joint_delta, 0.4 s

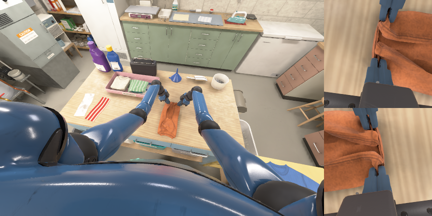R joints -10 39 44 25 -78 -85, 644 -22 19, 3 43 -90, 100 0 4, 4. L joints -4 37 48 26 -81 -90, 645 79 20, 3 -43 -90, -100 0 -4, 4. Torso joints 791. Base. Camera 96 14 803, 52 11 -85, 21 -98 0

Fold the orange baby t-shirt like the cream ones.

R499499497499501500499 L498501490497502501496 B500500500
